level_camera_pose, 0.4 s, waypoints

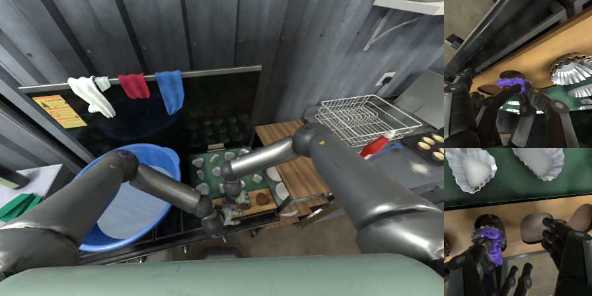R 80 782 274, 16 99 4, 96 -17 20, 84, tips 0 -51 145, 23 50 147, 0 50 146, -23 50 147. L 23 773 238, 23 86 45, -88 -1 47, 0, tips 0 17 145, 23 -78 145, 0 0 146, -23 -78 145. Base. Head -2 50. Camera 1523, 0 77 64, 100 0 0
R520696319516599504596483520084t500500500i500500500m500500500r500500500 L506693309523586545412499547000t500500500i500500500m500500500r500500500 B500500500 E500500

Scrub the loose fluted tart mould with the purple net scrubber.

R522696319517598504596482520084m500501500 L507694309523586545412499547000t500486494m500519488r500501500
